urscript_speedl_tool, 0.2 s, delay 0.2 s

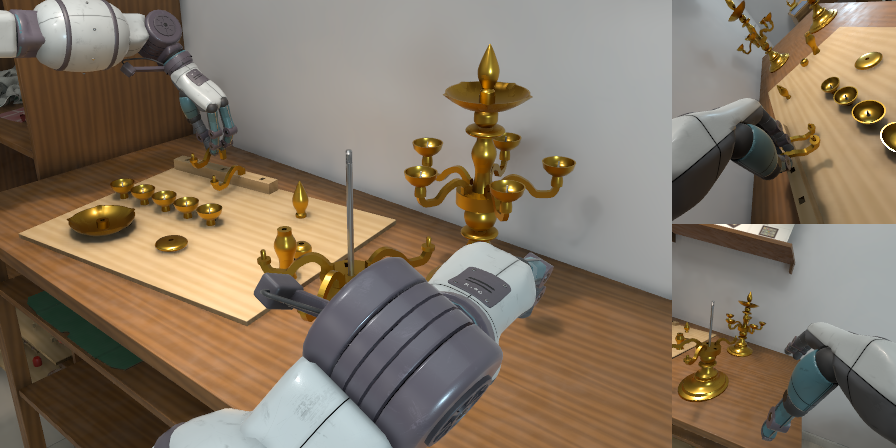R 95 386 566, 3 86 52, 65 -41 64, 119, tips 21 -14 152, 30 130 154, 6 130 155. L -276 563 1622, 11 99 10, -82 3 58, 3, tips 21 -46 153, 33 -69 155, 9 -70 154. Base. Camera 664, -1 42 91, 100 3 0

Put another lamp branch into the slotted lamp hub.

speedl(in_tool([0.000, 0.000, 0.000, 0.00, 0.00, 0.00]), a=5) # right
rq_move(0) # right
set_thumb([0.000, 0.000, 0.000]) # right
set_index([0.000, 0.000, 0.000]) # right
set_middle([0.000, 0.000, 0.000]) # right
speedl(in_tool([-0.001, -0.006, -0.032, 0.00, 0.00, 0.00]), a=5) # left
rq_move(255) # left
set_thumb([0.000, 0.000, 0.000]) # left
set_index([0.000, 0.000, 0.000]) # left
set_middle([0.000, 0.000, 0.000]) # left
set_base([0.000, 0.000, 0.00])
